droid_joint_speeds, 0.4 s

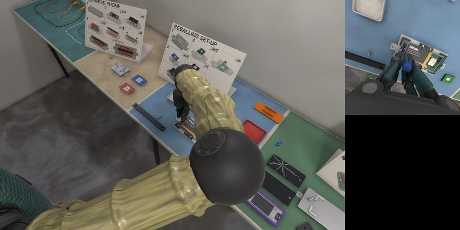R joints 135 44 29 104 -62 -61 -132, 734 -345 97, 0 0 -100, -22 -98 0, 8. Torso joints 546. Base. Camera 218 -550 856, 52 26 -81, 44 -90 -1

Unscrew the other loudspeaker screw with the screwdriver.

[-0.05, 0.08, 0.08, -0.02, -0.05, -0.07, -0.69, 0.95, 0.000, 0.000, 0.000, 0.000]
